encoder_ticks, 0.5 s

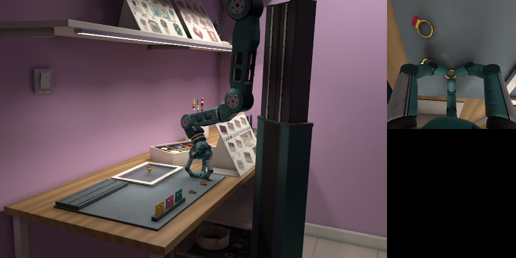R joints 60 -4 77 7 -112 11, 177 -148 9, -1 0 -100, 33 -94 -1, 16, tips 0 -17 136, 13 8 136, -15 9 135. Torso joints 840. Base. Camera 783 1263 489, -37 -91 -17, -93 37 2
2736,1998,2922,2128,771,2170,16,0,-17,136,13,8,136,-15,9,135,840,0,0,2048

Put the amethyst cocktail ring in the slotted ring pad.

2741,2027,2892,2274,825,2393,1,0,-14,135,12,6,135,-13,6,134,840,0,0,2048
